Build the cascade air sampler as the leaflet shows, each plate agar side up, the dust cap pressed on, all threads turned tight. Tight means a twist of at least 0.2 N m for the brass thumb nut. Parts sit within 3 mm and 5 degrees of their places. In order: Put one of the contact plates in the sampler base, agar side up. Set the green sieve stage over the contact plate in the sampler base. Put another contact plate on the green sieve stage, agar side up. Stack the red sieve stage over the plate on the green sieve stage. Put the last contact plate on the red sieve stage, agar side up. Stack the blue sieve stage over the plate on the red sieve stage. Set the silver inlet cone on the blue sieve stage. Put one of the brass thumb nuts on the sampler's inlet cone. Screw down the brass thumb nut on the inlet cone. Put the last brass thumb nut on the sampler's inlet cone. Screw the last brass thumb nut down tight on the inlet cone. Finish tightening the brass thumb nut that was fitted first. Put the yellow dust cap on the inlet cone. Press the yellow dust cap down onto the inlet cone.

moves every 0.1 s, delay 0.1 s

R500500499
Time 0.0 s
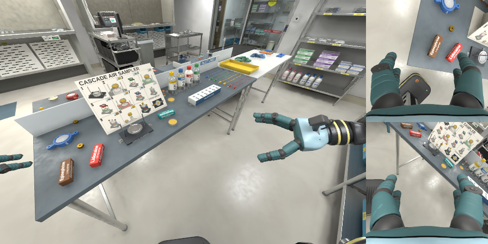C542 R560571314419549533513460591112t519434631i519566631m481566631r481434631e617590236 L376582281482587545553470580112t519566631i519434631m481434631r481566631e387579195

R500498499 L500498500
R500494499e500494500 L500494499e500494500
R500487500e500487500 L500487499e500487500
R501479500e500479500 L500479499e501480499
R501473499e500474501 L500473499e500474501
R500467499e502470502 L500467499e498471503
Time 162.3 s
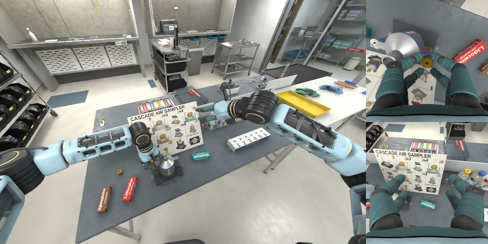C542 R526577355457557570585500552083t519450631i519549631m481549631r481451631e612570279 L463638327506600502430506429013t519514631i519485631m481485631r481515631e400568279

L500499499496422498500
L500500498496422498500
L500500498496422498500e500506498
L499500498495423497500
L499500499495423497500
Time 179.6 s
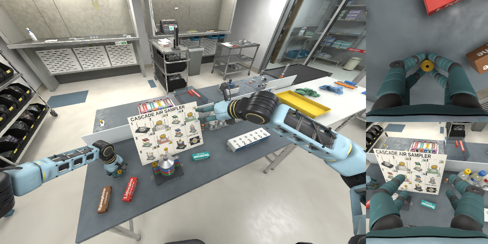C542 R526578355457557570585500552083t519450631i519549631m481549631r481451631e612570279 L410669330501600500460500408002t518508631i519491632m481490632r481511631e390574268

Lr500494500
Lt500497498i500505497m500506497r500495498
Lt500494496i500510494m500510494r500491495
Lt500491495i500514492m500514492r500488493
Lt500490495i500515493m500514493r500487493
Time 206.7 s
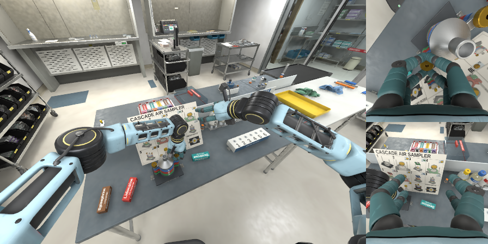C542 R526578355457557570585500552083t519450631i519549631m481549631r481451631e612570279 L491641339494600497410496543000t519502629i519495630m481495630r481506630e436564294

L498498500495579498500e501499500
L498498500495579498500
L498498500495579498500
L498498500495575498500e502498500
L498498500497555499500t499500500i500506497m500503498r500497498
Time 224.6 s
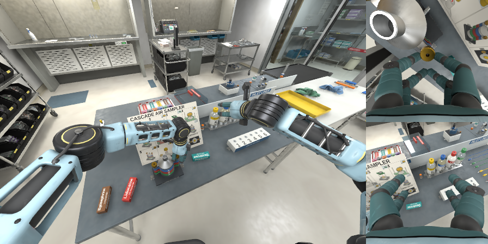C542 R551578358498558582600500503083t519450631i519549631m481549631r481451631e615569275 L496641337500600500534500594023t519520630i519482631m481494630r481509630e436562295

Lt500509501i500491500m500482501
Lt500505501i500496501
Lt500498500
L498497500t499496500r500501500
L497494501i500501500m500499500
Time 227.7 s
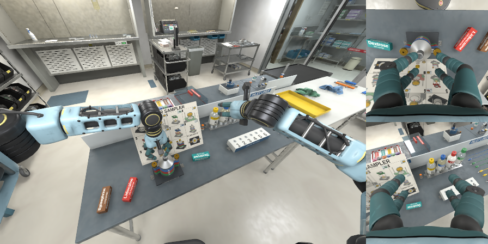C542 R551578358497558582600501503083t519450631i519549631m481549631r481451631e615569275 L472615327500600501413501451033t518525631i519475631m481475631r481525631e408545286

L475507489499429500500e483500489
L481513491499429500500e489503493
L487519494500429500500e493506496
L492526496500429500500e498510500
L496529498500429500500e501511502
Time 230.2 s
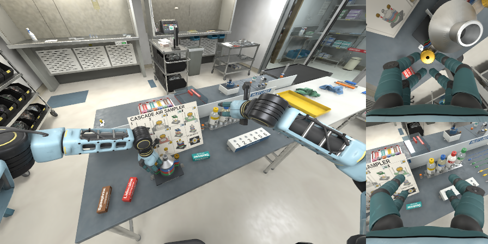C542 R551578358498558582600500503083t519450631i519549631m481549631r481451631e615569276 L461641323500600500592500462026t518522631i519480632m481493631r481512631e403554284

Lr500496500
Lr500496500
Lr500496500
Li500502499m500502499r500499500
Lt500487496i500521491m500520489r500482490
Lt500475489i500537479m500535474r500467476
Lt500468482i500546466m500542460r500458462
Lt501470483m500541461r500459463
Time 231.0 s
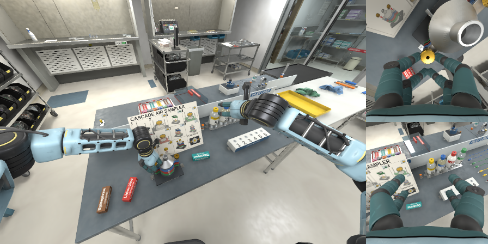C542 R551578358498558582600500503083t519450631i519549631m481549631r481451631e615569275 L461641323500600500592500462020t518519630i519483631m481497631r481507630e403554284

Lt501470484
hold
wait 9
L497499501501518500500
L495499503501536500500e498496499
L493499504500550500500e500497500
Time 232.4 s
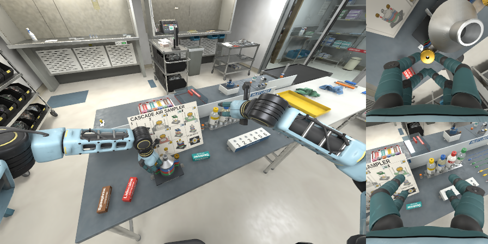C542 R551578358498558582600500503083t519450631i519549631m481549631r481451631e615569276 L461641323500600500591500458020t519519629i519483631m481497630r481506630e403554284

L493499505500555500500e500497500
L495499506500557500500e500498500
L496499507500555500500
L497499505500540500500
hold
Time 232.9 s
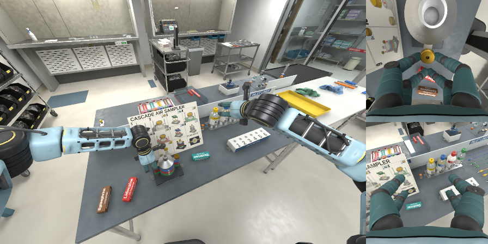C542 R551578358498558582600500503083t519450631i519549631m481549631r481451631e615569275 L459641325500600500539500408019t520519629i519483630m481497630r481506630e403553284

hold
hold
hold
Lt498471485i501545466
Lt499484494i501526487m500524484r500476485
Lt501500500i500499500m500499500r500499500
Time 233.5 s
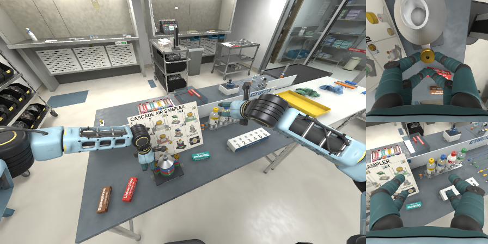C542 R551578358498558582600500503083t519450631i519549631m481549631r481451631e615569275 L459641326500600500521500402019t520519629i519484630m481497630r481506630e403554284

Lt501502500i500498500m500498500r500502500
Lt500504500i500496500m500496500r500504500
Lt499508500i500493500m500488500r500513500
Lt499510501i500492500m500482500r500515500
Lt499505501i500496500
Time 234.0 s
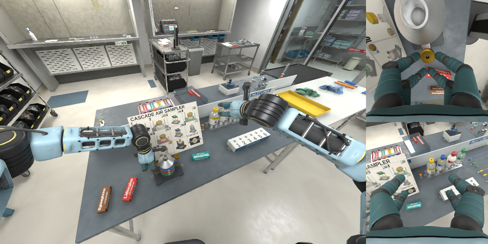C542 R551578358498558582600500503083t519450631i519549631m481549631r481451631e615569275 L459641326500600500521500402028t520523630i519479631m481492631r481511631e403554284

Lt499498501i500499500
L500497498m500495500
L500494499r500502500
L500490499t500498500
L499488499
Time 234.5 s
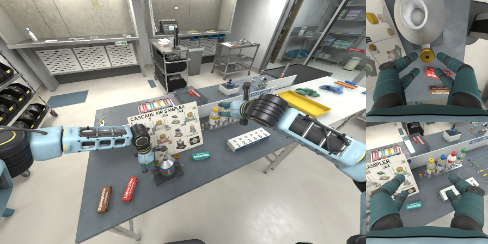C542 R551578358498558582600500503083t519450631i519549631m481549631r481451631e615569275 L459640326500600500520500402035t519525631i519475631m481476631r481524631e403553284

L499487499
L499488499
L499491499
hold
hold
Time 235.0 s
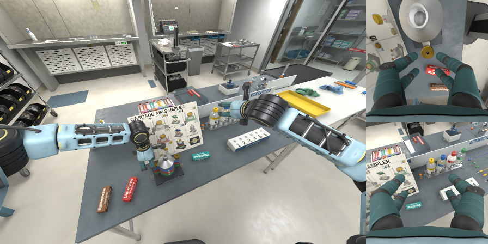C542 R551578358498558582600500503083t519450631i519549631m481549631r481451631e615569276 L459636326500600500520500402034t519524631i519475631m481476631r481524631e402552283

hold
hold
R496508495500498500500 L499489500502499499500t500507500i500494500m500493500r500507500
R492518490500495500500 L498480501505495498500
R487532485500491499500 L494475506511487495500
R483541480501488500500 L491478511517479491500
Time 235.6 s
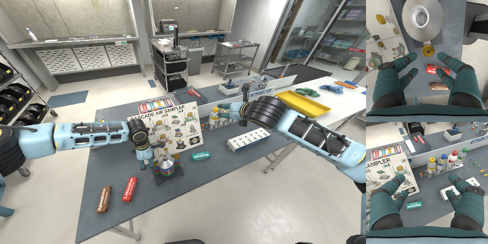C542 R550580357496558582600500504083t519450631i519549631m481549631r481451631e616569274 L458633327501600502522502402041t519529631i519472631m481472631r481528631e401550282

R479551477500486500500 L488482516522472486500e472495475
R476558475500484500500 L486486519525468482500
R475562474500483500500 L485492520526467478500
R475563473500482500500 L485498521526468475500
R475563472500482500500e501510488 L486507520525469472500
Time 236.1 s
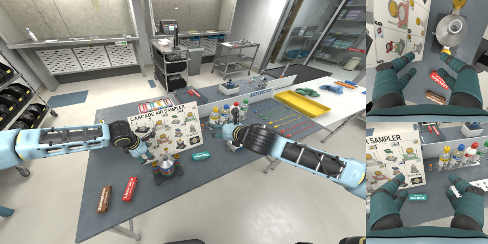C542 R542600349481557580597500524083t519450631i519549631m481549631r481451631e619572267 L454625335512593534558521421046t519531631i519469631m481469631r481531631e389549272

R476561473499483500500 L487514519524471470500
R478556475499484500500 L488517517522475471500
R481550478499486500500 L490518515519479472500
R485539482500489500500 L492516511515485477500e494539477
R489529486500492500500 L493513507511489482500e498535481
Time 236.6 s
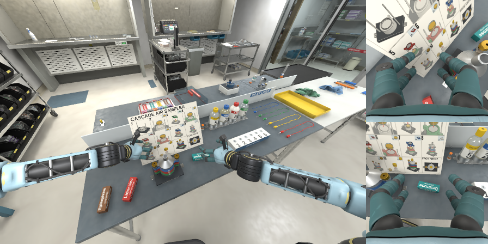C542 R532625339463557573589500545083t519450631i519549631m481549631r481451631e619578263 L449630344524569569590511458046t519531631i519469631m481469631r481531631e382562260

R494517492 L495508503507493490500e499524486
L497504501
R499502498
hold
hold
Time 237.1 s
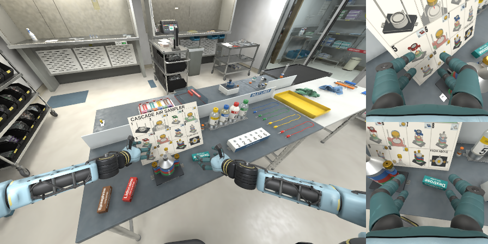C542 R529633336458557570586499552083t519450631i519549631m481549631r481451631e617581262 L447633346526557578595500468046t519531631i519469631m481469631r481531631e381572255

hold
hold
hold
R501499500 L501500499
L501499500
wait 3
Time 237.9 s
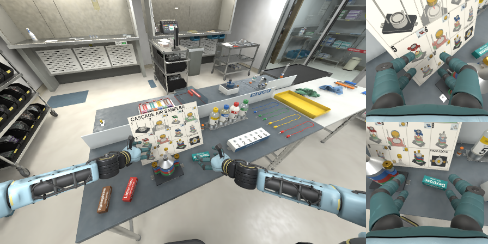C542 R529633336458557570586500552083t519450631i519549631m481549631r481451631e617581262 L447633347526557578595500468046t519531631i519469631m481469631r481531631e381572255

hold
B497503498
B491509494
B483517489
L498499496 B477524484
L497499495501500499500 B471531480
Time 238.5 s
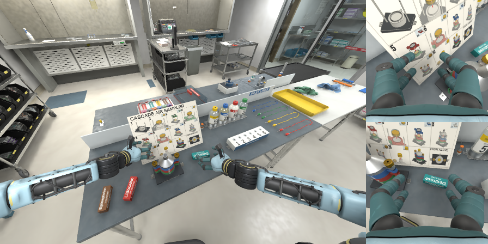C542 R529633335458558570586500552083t519450631i519549631m481549631r481451631e616581260 L447633346526558578595501468046t519531631i519469631m481469631r481531631e380571253

B465537476
B460542473
B457546470
B454549467
B452552466
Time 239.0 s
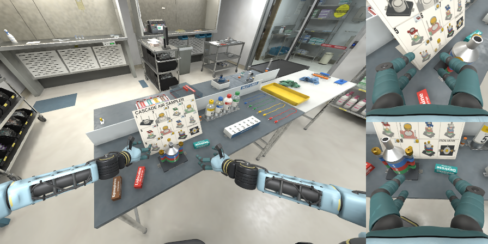C542 R529633335458557570586500552083t519450631i519549631m481549631r481451631e617581262 L447633346526557578595500468046t519531631i519469631m481469631r481531631e381572255

B451553465
B450554465
B450553465
B452551466
B455548468
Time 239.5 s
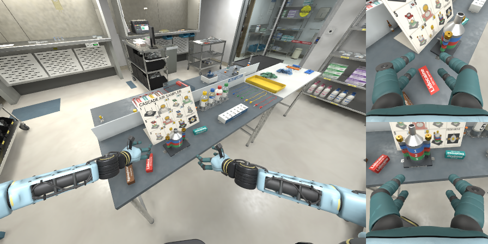C542 R529633336458557570586500552083t519450631i519549631m481549631r481451631e617581262 L448633347526557578595500468046t519531631i519469631m481469631r481531631e381572255

B458545471
B462540474
B467535477
B473529481
B479522485
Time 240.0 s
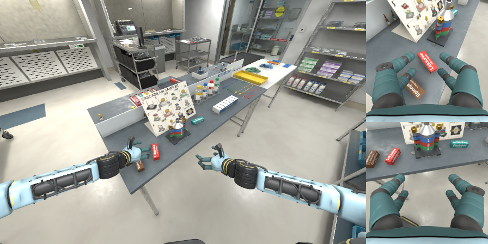C542 R530633336458557570586499551083t519450631i519549631m481549631r481451631e618581263 L448633347526557578595500468046t519531631i519469631m481469631r481531631e382572256

B486515490
B492507495
hold
hold
hold
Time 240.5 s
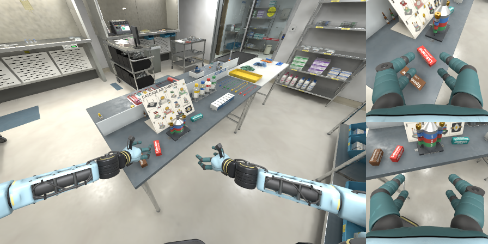C542 R530633336458557570586499551083t519450631i519549631m481549631r481451631e618581263 L448633347526557578595500468046t519531631i519469631m481469631r481531631e382572256

hold
hold
hold
hold
hold
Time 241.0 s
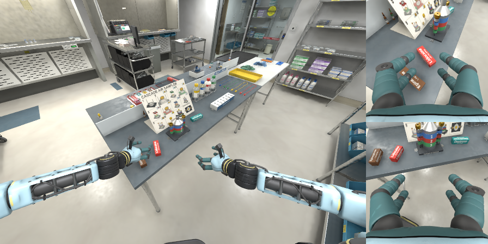C542 R529633336458557570586499551083t519450631i519549631m481549631r481451631e618581262 L448633347526557578595500468046t519531631i519469631m481469631r481531631e382572255

hold
B500501499
B500504497
B500509494
B500514491
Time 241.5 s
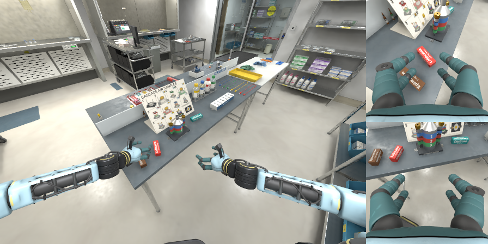C542 R529633336458557570586500551083t519450631i519549631m481549631r481451631e617581262 L447633347526557578595500468046t519531631i519469631m481469631r481531631e381572255

B500518488
B500523485
B500527482
B500531479
B500535476
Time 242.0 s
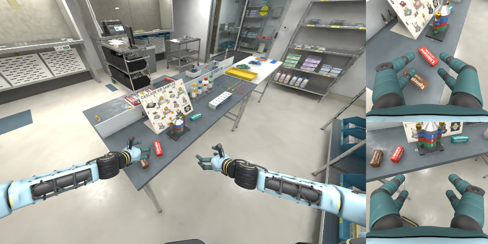C542 R529633336458557570586500552083t519450631i519549631m481549631r481451631e617581262 L447633347526557578595500468046t519531631i519469631m481469631r481531631e381572255

B500540474
B500544471
B501547469
B501550466
B501554464
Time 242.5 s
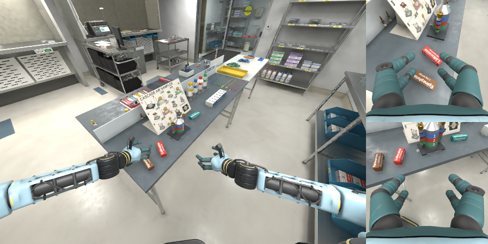C542 R529633336458557570586500552083t519450631i519549631m481549631r481451631e617581262 L447633347526557578595500468046t519531631i519469631m481469631r481531631e381572255

B501557462
B501560460
B501562458
B501565456
B502567455
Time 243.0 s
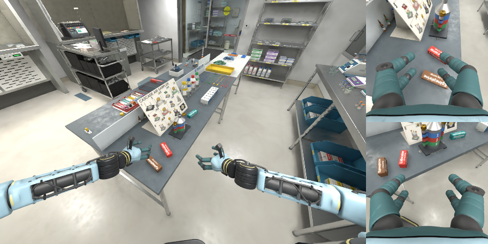C542 R529633336458557570586500552083t519450631i519549631m481549631r481451631e617581262 L447633347526557578595500468046t519531631i519469631m481469631r481531631e381572255

B502569454
B502571453
B501572452
B502573451
B502574450
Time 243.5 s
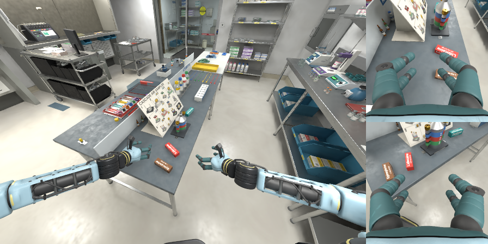C542 R529633336458557570586500552083t519450631i519549631m481549631r481451631e617581262 L448633347526557578595500468046t519531631i519469631m481469631r481531631e381572255

B502575450
B502575450
B502575450
B502575450
B502575450
